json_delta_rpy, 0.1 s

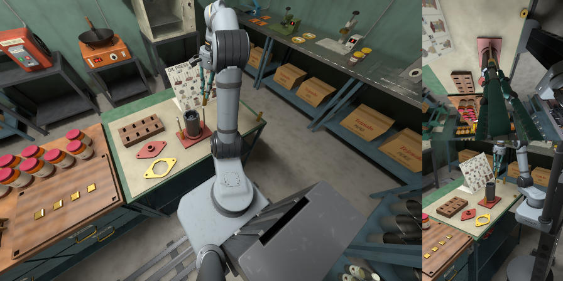R 503 -178 289, 1 18 -98, -73 -67 -13, 22. Base. Camera -1 129 747, 46 -31 -83, -56 -83 0

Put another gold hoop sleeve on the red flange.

{"arm": {"position": {"x": -0.1, "y": 1.4, "z": -1.5}, "rotation": {"roll": 0.3, "pitch": -0.1, "yaw": 0.1}, "grip": 0.11}}
